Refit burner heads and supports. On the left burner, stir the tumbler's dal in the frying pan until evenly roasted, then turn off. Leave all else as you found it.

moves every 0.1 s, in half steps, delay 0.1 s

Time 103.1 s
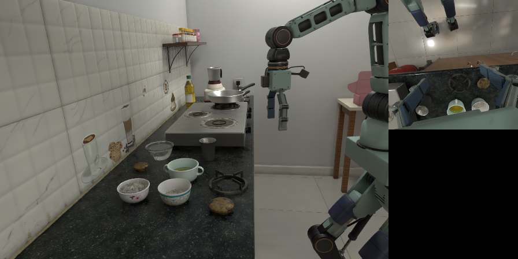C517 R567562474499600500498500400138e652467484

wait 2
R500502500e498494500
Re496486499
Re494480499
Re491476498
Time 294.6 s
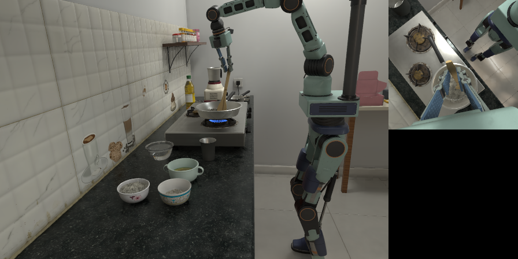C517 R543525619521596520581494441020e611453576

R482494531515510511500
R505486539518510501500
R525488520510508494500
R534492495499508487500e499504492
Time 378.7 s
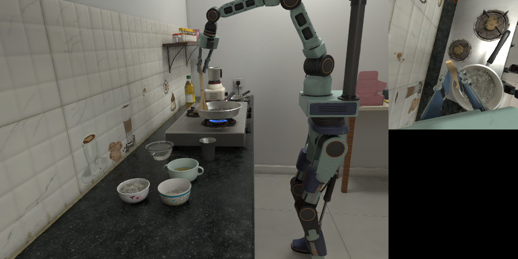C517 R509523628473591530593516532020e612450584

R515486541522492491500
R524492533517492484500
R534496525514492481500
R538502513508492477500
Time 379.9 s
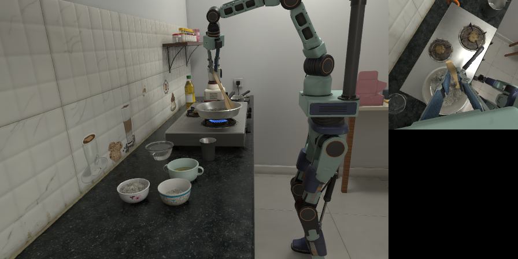C517 R526526628498595532584484552020e612449584

R473514444473492509500
R459508452478492515500
R449502460485494521500
R441494472491494525500
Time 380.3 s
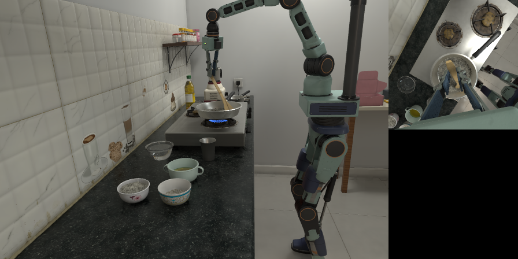C517 R521529616491599514581499558020e612449587

R438488486495492526500
R440482505502492527500
R447480519510494524500e505500496
R456476531516492519500e503500492
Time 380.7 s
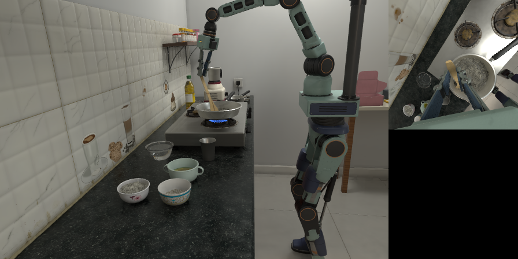C517 R508527613473596510577515563020e612449588

R468478537521492513500e501500493
R483482544523492508500e501500493
R500486543522492500500
R513490538521492494500
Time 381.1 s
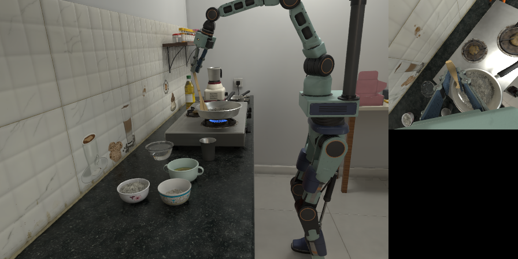C517 R501522621463590521571513569020e613449587

R524496531518492486500
R534504519514492481500
R539510506508492477500
R543514489499492477500
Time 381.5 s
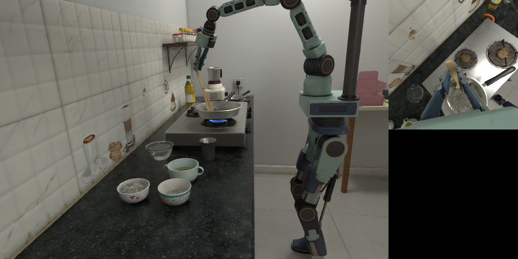C517 R506521627469590531567498574020e613449586

R540518475490492480500
R526518459483490485500
R507516449478490494500
R480506450481492506500
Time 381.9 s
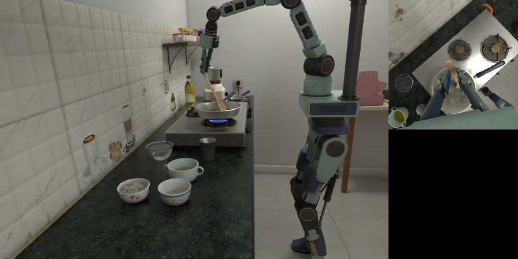C517 R514525622480595524561493579020e613449587

R462494466486492514500
R465488495499490513500
R478488520510490509500
R489492522510494504500
